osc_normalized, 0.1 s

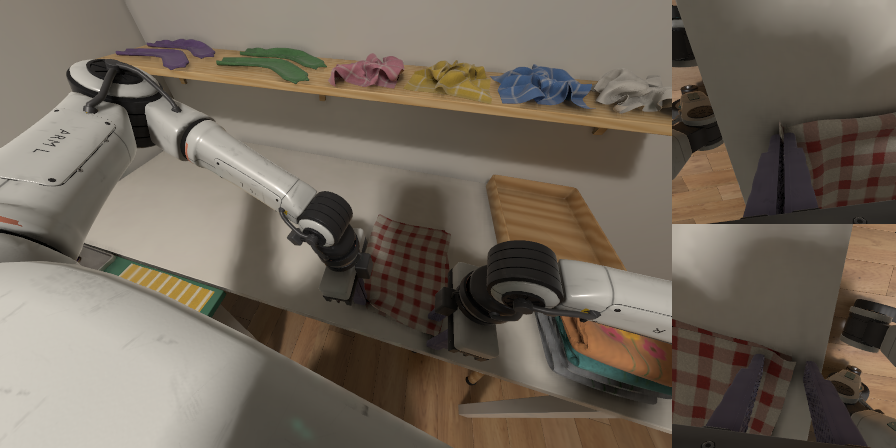R 344 -98 796, 4 4 -100, -99 -12 -4, 44. L 347 64 797, 8 -25 -96, 99 13 4, 3. Base. Head 24 49. Camera 141 32 1280, 60 26 -76, 41 -91 0

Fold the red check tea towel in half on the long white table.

[0.000, -0.001, -0.010, 0.000, 0.000, 0.000, 0.36, 0.000, 0.000, 0.000, 0.000, 0.000, 0.000, 1.00, 0.000, 0.000, 0.000, 0.000, 0.000]
